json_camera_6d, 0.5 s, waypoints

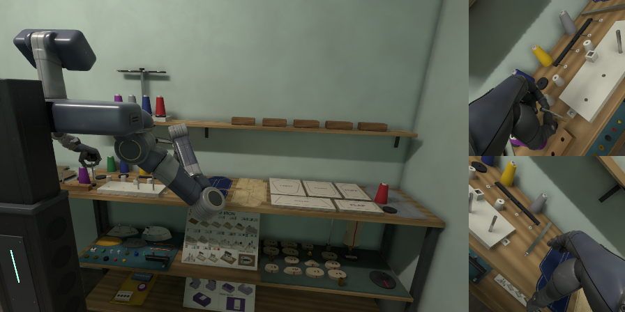R -248 66 1097, -4 94 35, -10 -35 93, 96, tips 15 -12 123, 21 106 124, 4 106 125, -13 107 122, -28 104 102. L -710 57 1202, 1 94 33, -50 29 -81, 0, tips 18 -35 106, 19 -53 108, 7 -43 64, -10 -41 58, -21 -38 54. Base. Camera 522, 3 -96 -27
{"right": {"position": [-0.248, 0.066, 1.097], "rotation": [-0.994, -0.005, -0.105, -0.096, -0.353, 0.931], "gripper": 0.096, "thumb": [0.015, -0.012, 0.123], "index": [0.021, 0.106, 0.124], "middle": [0.004, 0.106, 0.125], "ring": [-0.013, 0.107, 0.122], "little": [-0.028, 0.104, 0.102]}, "left": {"position": [-0.710, 0.057, 1.202], "rotation": [0.864, 0.158, -0.478, -0.503, 0.289, -0.814], "gripper": 0.000, "thumb": [0.018, -0.035, 0.106], "index": [0.019, -0.053, 0.108], "middle": [0.007, -0.043, 0.064], "ring": [-0.010, -0.041, 0.058], "little": [-0.021, -0.038, 0.054]}, "base": [0.000, 0.000, 0.000]}

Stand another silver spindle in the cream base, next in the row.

{"right": {"position": [-0.248, 0.066, 1.097], "rotation": [-0.994, -0.005, -0.105, -0.096, -0.353, 0.931], "gripper": 0.096, "thumb": [0.015, -0.012, 0.123], "index": [0.021, 0.106, 0.124], "middle": [0.004, 0.106, 0.125], "ring": [-0.013, 0.107, 0.122], "little": [-0.028, 0.104, 0.102]}, "left": {"position": [-0.593, 0.078, 1.203], "rotation": [0.820, 0.173, -0.546, -0.572, 0.279, -0.771], "gripper": 0.000, "thumb": [0.018, -0.041, 0.104], "index": [0.020, -0.048, 0.105], "middle": [0.007, -0.043, 0.064], "ring": [-0.010, -0.041, 0.057], "little": [-0.020, -0.038, 0.054]}, "base": [0.000, 0.000, 0.000]}
